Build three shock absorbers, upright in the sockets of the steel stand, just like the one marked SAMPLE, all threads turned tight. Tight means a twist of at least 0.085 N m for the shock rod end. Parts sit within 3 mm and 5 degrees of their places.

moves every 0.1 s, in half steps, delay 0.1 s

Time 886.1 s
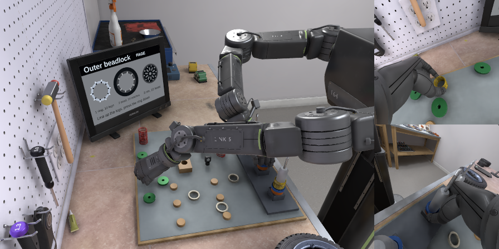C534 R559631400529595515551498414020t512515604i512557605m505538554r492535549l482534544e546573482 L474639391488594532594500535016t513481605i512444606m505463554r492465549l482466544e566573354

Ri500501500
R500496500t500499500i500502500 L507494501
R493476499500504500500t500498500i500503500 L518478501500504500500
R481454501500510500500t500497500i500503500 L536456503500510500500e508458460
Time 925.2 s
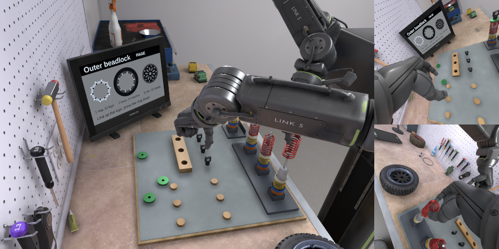C534 R563595378511599487424500435016t512519604i513557605m505537554r492535548l482535544e563519466 L508593375513598511565500424029t513489604i512433605m505463562r492467555l482467550e584548323

R503568501e479534476
R503560501e482532477
R503554503e484530481
R502546504e483530485
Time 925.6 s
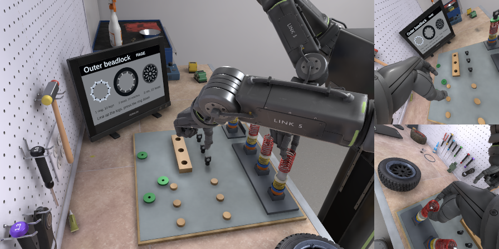C534 R563605377511599487424500435016t512519604i513557605m505537554r492535548l482535544e560525462 L507593375514598511565500424029t513489604i512433605m505463562r492467555l482467550e584548323

R502532504
hold
hold
hold
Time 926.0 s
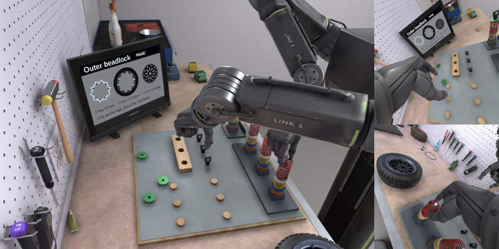C534 R563610378511599487424500435016t512519604i513557605m505537554r492535548l482535544e558527461 L507593375514598511565500424029t513489604i512433605m505463562r492467555l482467550e584548323

hold
Rt501504499i501496499 L487516501499494503500t500502500i500497500
R503500501500498500500t500501500i500499500 L468536500499488503500
R501500502t500499500i500501500 L448566500497478503500i500498500
R499496503t500498500i500502500 L433588499498466505500
